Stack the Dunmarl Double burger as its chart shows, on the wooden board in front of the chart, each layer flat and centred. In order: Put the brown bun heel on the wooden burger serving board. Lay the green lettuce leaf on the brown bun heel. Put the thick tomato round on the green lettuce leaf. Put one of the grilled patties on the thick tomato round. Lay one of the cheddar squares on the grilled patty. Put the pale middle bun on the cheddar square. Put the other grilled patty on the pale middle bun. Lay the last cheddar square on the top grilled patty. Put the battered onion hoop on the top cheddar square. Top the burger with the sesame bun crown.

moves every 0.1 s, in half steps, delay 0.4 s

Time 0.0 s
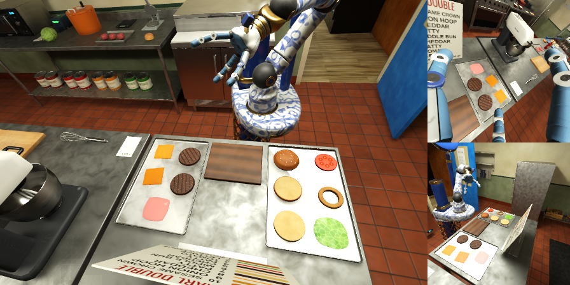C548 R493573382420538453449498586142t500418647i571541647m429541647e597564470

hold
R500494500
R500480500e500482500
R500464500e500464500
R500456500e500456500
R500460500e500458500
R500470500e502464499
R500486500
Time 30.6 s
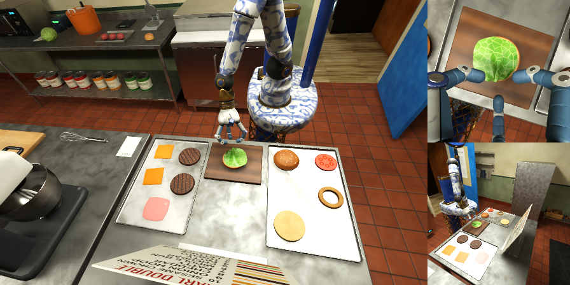C548 R503664391505590456408522534044t500470633i526515632m474515632e536539443

R534496475508482506500t500489512i509505512m492505512
R560494467514476509500t500488512i512507512m488507512
R582492469515472511500t500491508i508504508
R598492471515470511500
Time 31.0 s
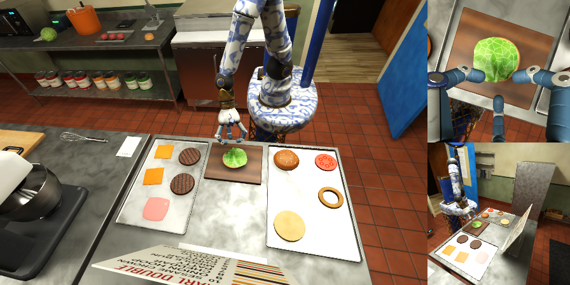C548 R503664391506590457408522534046t500469633i527516633m473515633e536538442

R606494471515468511500m499501501
R609494471515466511500
R610496476517468509500t500498500
R611498483517470509500t500498501
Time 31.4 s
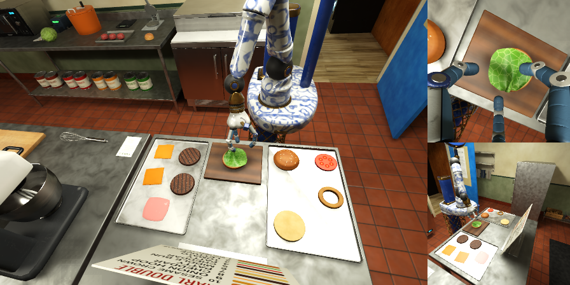C548 R517663385506594467402512517074t500457646i539523646m460523646e545537441

R611498485517468509500
R611500491515466508500
R611506497511464503500
R609508498502460490500
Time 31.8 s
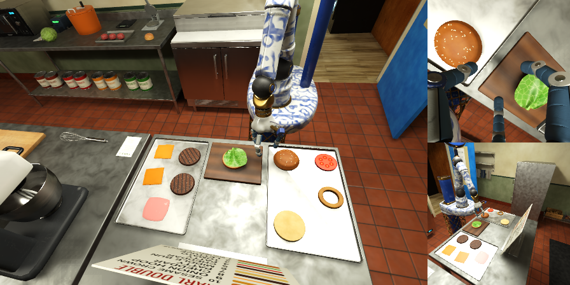C548 R540662380504598480400503494075t500455646i540523647m460523646e554536439

R605510497494454476500
R602512491490452468500
R600514485490452468500
R590514483490456471500e457520444
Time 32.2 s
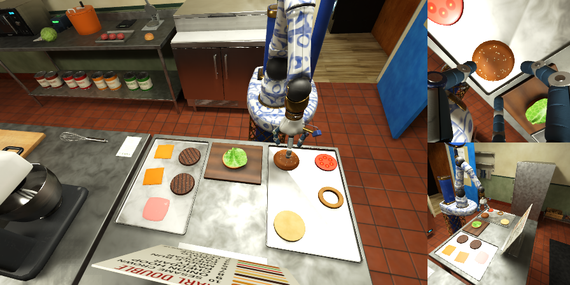C548 R564662378503599490405500469076t500454647i540523647m460523646e558537435

R576510482491464476500
R554506486494474481500
R536504492495484486500
R516502494498492491500
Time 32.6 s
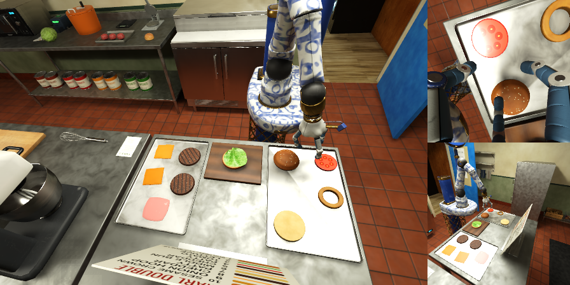C548 R586665376526596489423514438076t500454647i540523647m460523646e553539426

hold
hold
hold
R499512501500500506500
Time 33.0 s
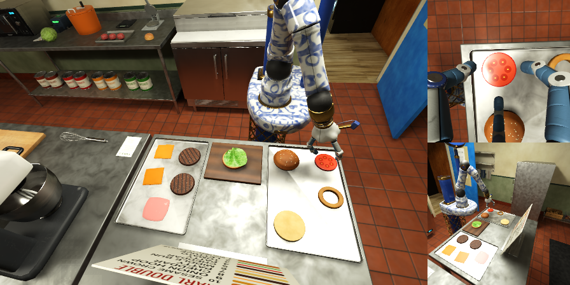C548 R598666374539592491437520425076t500454647i540523647m460523646e548543420

R497526503504500513500
R496536501506502519500
R496540501505502523500
R496540501502502520500
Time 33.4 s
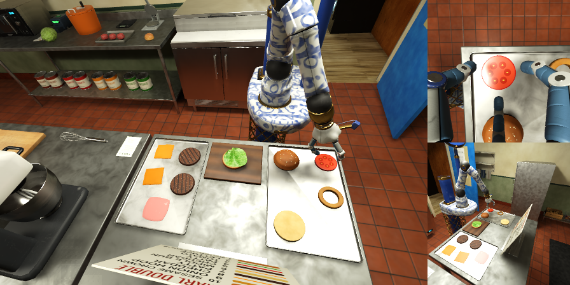C548 R598667374539592492438520424076t500454647i540523647m460523646e549543419

R499538501502500517500
R500534500502500511500
R503528500501500507500
R500518500
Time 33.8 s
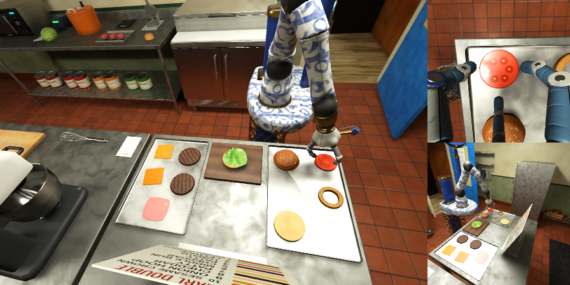C548 R596675374526596495435514425076t500454647i540523647m460523646e559545413

R500510500
hold
R503504500500500500500
Rm499501501
